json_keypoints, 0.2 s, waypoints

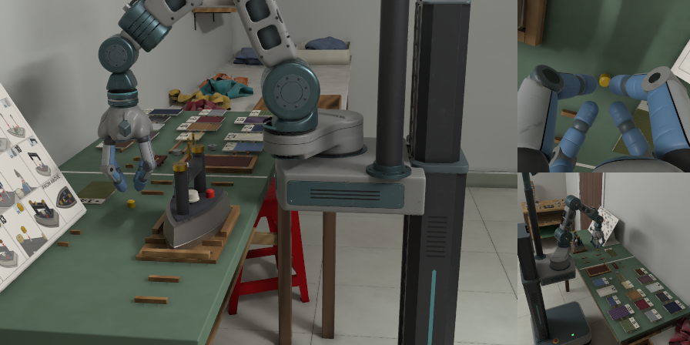R 461 205 56, 0 0 -100, 90 -43 0, 27, tips 0 -23 157, 22 0 157, 0 23 157, -22 0 157. Base. Camera -12 1470 493, 15 -94 -31, -99 -15 -2
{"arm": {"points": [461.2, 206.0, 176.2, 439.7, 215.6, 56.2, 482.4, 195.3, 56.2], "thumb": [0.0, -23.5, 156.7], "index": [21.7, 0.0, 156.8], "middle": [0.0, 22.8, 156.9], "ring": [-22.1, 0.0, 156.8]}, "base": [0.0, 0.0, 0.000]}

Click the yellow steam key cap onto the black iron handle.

{"arm": {"points": [462.5, 206.4, 156.1, 446.9, 213.3, 36.1, 478.1, 198.5, 36.1], "thumb": [0.0, -16.5, 153.7], "index": [10.6, 0.0, 151.8], "middle": [0.0, 11.8, 151.9], "ring": [-11.1, 0.0, 151.8]}, "base": [0.0, 0.1, 0.000]}
